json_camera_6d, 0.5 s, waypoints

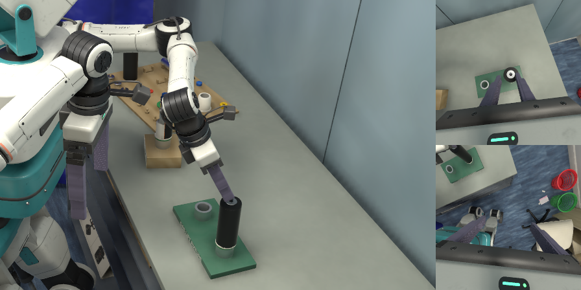R -223 73 1121, -10 82 56, -12 55 -82, 128. L 14 98 1445, 35 69 63, 30 56 -77, 40. Base. Camera 1864, 10 -82 -56
{"right": {"position": [-0.223, 0.073, 1.121], "rotation": [0.989, 0.144, -0.042, -0.115, 0.554, -0.824], "gripper": 0.128}, "left": {"position": [0.014, 0.098, 1.445], "rotation": [0.890, -0.456, 0.009, 0.295, 0.562, -0.773], "gripper": 0.040}, "base": [0.000, 0.000, 0.000]}

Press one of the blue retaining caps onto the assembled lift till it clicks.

{"right": {"position": [-0.223, 0.073, 1.121], "rotation": [0.989, 0.144, -0.042, -0.115, 0.554, -0.825], "gripper": 0.128}, "left": {"position": [-0.005, 0.001, 1.594], "rotation": [0.884, -0.467, 0.024, 0.317, 0.561, -0.764], "gripper": 0.040}, "base": [0.000, 0.000, 0.000]}
